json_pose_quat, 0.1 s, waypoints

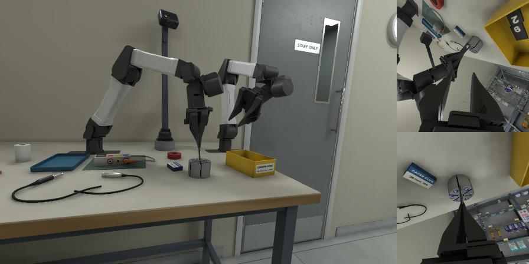R 353 71 944, 52 -1 -85, 17 98 10, 2. L 309 219 1020, 25 -84 -48, 76 48 -44, 42. Camera 931 -104 1057, -95 28 -12, 28 96 5
{"right": {"position": [0.353, 0.071, 0.944], "rotation": [0.272, 0.094, 0.957, 0.024], "gripper": 0.002}, "left": {"position": [0.309, 0.219, 1.020], "rotation": [0.313, 0.318, 0.800, -0.400], "gripper": 0.042}}

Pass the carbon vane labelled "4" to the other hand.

{"right": {"position": [0.351, 0.069, 0.944], "rotation": [0.273, 0.096, 0.957, 0.021], "gripper": 0.000}, "left": {"position": [0.309, 0.219, 1.019], "rotation": [0.313, 0.317, 0.801, -0.399]}}
